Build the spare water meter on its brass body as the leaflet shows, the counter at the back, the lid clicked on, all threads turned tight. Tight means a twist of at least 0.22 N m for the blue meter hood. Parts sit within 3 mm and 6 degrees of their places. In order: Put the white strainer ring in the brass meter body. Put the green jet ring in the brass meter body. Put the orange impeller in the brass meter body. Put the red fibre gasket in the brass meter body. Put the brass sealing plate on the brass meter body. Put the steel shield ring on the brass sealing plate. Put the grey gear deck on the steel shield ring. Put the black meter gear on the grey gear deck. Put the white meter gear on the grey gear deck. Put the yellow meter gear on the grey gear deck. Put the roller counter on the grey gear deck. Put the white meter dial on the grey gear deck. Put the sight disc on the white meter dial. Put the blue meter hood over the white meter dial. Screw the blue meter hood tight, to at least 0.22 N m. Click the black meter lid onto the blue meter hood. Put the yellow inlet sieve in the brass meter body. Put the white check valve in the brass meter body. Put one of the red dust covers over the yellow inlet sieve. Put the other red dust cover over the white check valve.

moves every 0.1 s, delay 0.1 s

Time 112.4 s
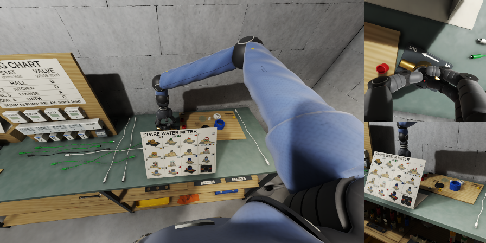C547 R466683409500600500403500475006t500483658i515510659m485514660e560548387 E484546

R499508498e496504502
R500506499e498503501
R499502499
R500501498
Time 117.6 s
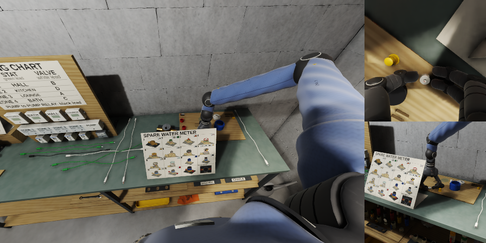C547 R534704398500600500421500439027t500474658i515524660m485524660e619557370 E484546

Rt500507500m500495500
Ri500495500
Rt500503500i500495500m500495500
Rt500497500m500500501
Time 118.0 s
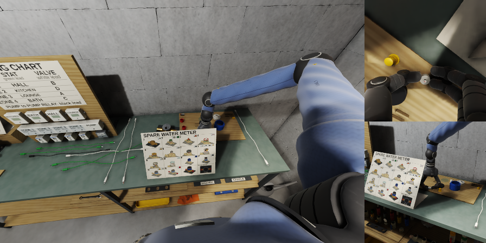C547 R534704398500600500421500439016t500481659i515519660m485519660e619557370 E484546

Rt500498500i500501500m500499500
Rt500500499i500501500
Rt500502499i500500499m500498499
R499498499i500499500
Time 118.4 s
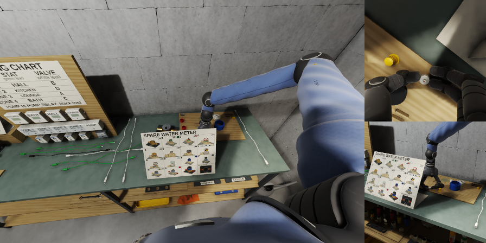C547 R534704398500600500421500439017t500479658i515518660m485519660e619557370 E484546

R499496499
R499493499
R500487499
R500483499
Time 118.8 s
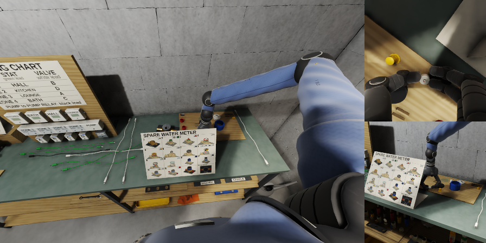C547 R534703398500600500421500439016t500480658i515517660m485518660e619556370 E484546

R500481499
R499482499
R499487499
hold
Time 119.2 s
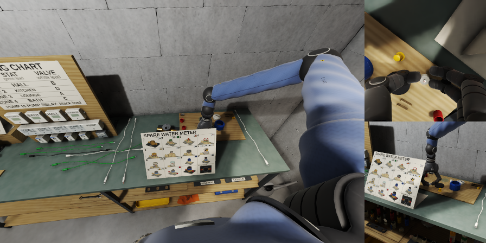C547 R534695398500600500421500439016t500480658i515517660m485518660e621552368 E484546

hold
hold
hold
R485490501
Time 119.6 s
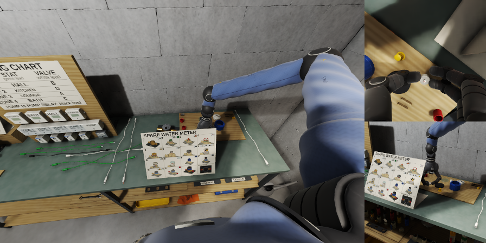C547 R534695398500600500421500439016t500480658i515517660m485518660e621552368 E484546

R469481504
R457477507500501500500e468490517
R453478508e464490518
R451479509500501500500e460492518
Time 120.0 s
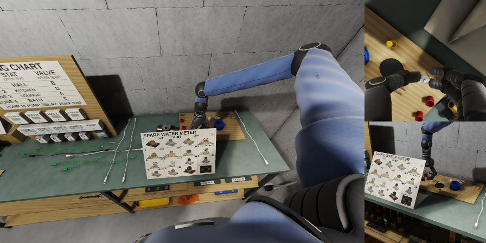C547 R521688401500600500420500440016t500480658i515517660m485518660e613550373 E484546

R451482509500501500500e459494517
R450484509500502500500e458497516
R449487508e456499515
R448489508500502500500e454500514
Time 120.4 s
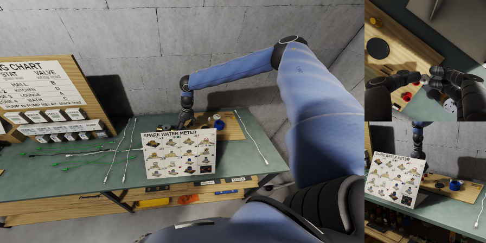C547 R497681405500600500419500442016t500480658i515517660m485518660e590546382 E484546

R449492509e455502512
R449496509501501501500e453503510
R448499509501501501500e453506508
R451501509
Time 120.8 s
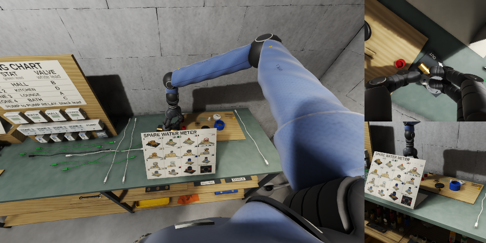C547 R478679409500600500418500443016t500480658i515517660m485518660e575546385 E484546

R457505507500501500500
R471506505
R487510500
R497506499
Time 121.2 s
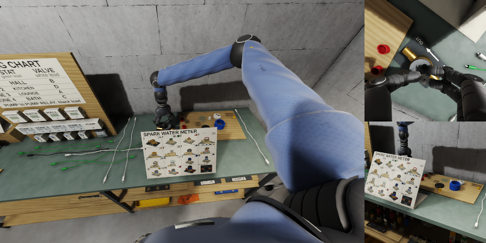C547 R463680412500600499417500444016t500480658i515517660m485518660e558548387 E484546

hold
hold
R499505499
R499512499e496508501
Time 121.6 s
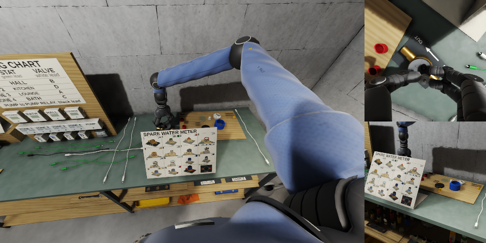C547 R463681412500600500417500444016t500480658i515517660m485518660e557548387 E484546

R499512499
R499507499
R500504499
R500500499
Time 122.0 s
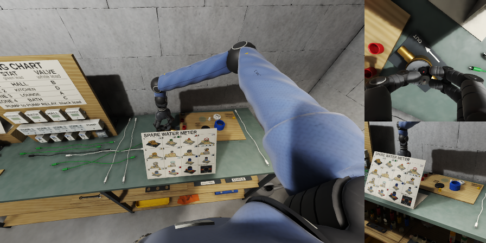C547 R463688412500600500417500444016t500480658i515517660m485518660e556553387 E484546

Rt500501500
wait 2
Rt500501500i500499500
hold
Rt500499500i500501500m500499500
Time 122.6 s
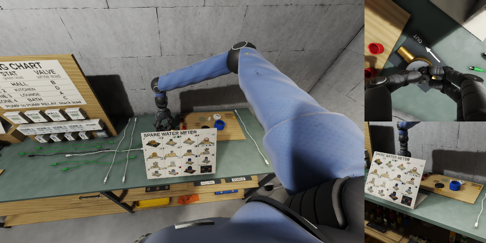C547 R463688412500600500417500444014t500481658i515517660m485518660e556553388 E484546

Rt500498500i500502500m500502500
Rt500497500i500503500
Rt500498500m500502500
hold
hold
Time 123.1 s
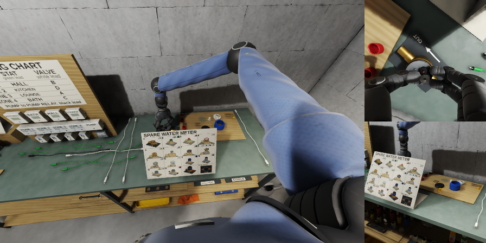C547 R463688412500600500417500444019t500478657i515520660m485520660e556553388 E484546

hold
R499491499
R503483500t500497501i500502500m500502500
R519478504t500498501
R538480508i500502500e535485497
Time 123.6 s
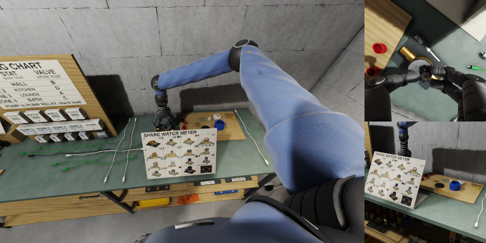C547 R466683413500600500417500444022t500477658i515521660m485521660e561550387 E484546

R550486512m500501500
R554492513
R554497513
R553496514500499499500e539495491
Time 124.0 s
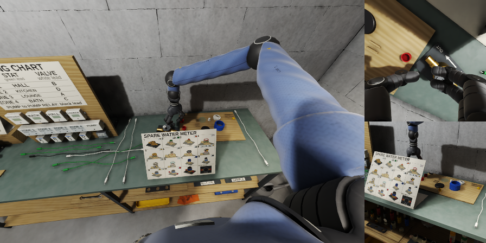C547 R488681419499600500417500444024t500476659i515522660m485522660e580547384 E484546

R553498513e537496490
R553498512e537498489
R553499513e537499488
R554500513e536500487
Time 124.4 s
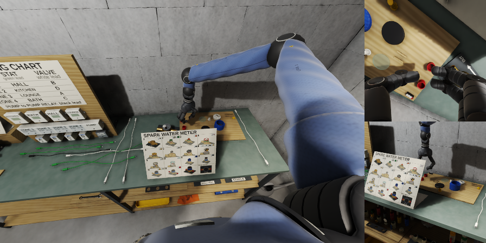C547 R511679425500600500418500443024t500476659i515522660m485522660e596544379 E484546

R554502512500499500500e535501486
R553501513e533502486
R553502513e528501487
R554502513
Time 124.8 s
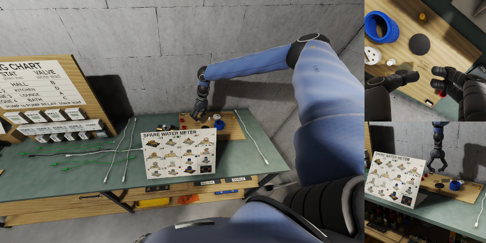C547 R531680430499600499418499443024t500476659i515522660m485522660e608544375 E484546

R553502513501499499500
R554502513
R554502513e521504488
R554502513e520503488
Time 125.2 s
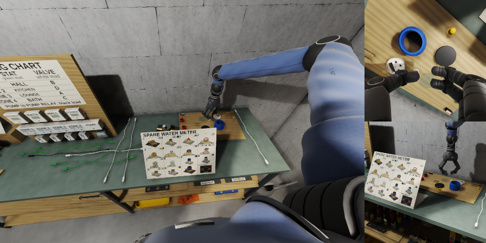C547 R558682437500600500419500442024t500476659i515522660m485522660e623544367 E484546

R553502513
R553503512e519515488
R553503512e519515488
R554504512
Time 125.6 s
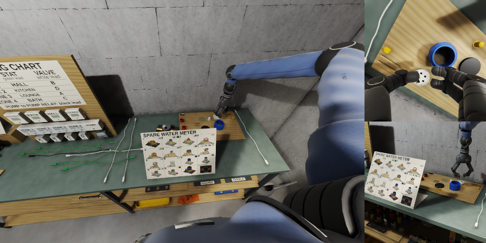C547 R578684443500600500419500442024t500476659i515522660m485522660e630546362 E484546

R554505513500499499500
R552507513
R547508512
R540508509
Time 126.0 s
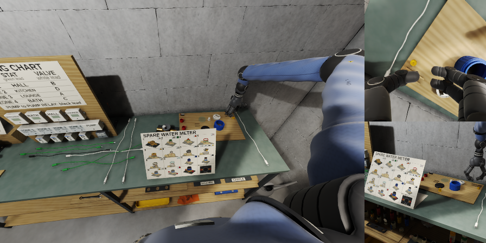C547 R603688450500600499419499441024t500476659i515522660m485522660e635551358 E484546

R524504504e502515499
hold
hold
hold
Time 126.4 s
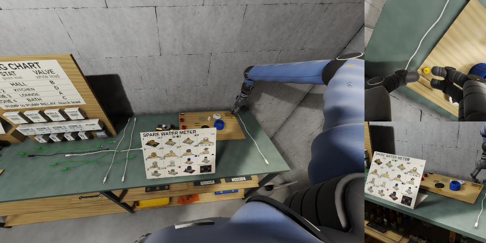C547 R609688451500600500419500441024t500476659i515522660m485522660e637553357 E484546

hold
hold
R498508498
R496517497
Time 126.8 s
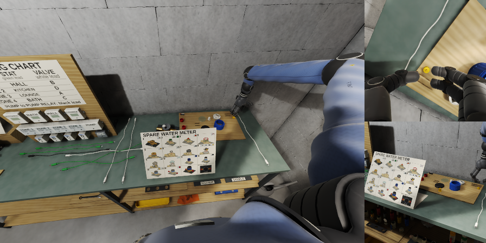C547 R609690451500600500419500441024t500476659i515522660m485522660e637554357 E484546

R496520498
R497518499
R499518498
R499517498
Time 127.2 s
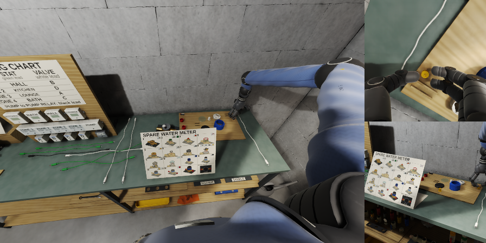C547 R608698451500600499419500441024t500476659i515522660m485522660e635557358 E484546

R500512498
R500506499
R499501499
R499499498
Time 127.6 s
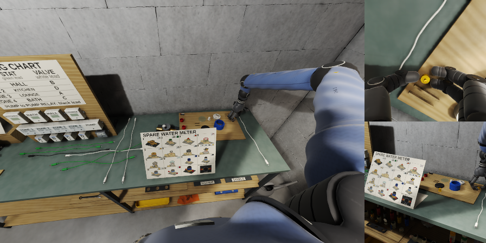C547 R608703451500600499419500441023t500476658i515522660m485522660e633561359 E484546

hold
hold
Rt500504500i500496500m500496500
Rt500505500
Rt500505500i500496500m500496500
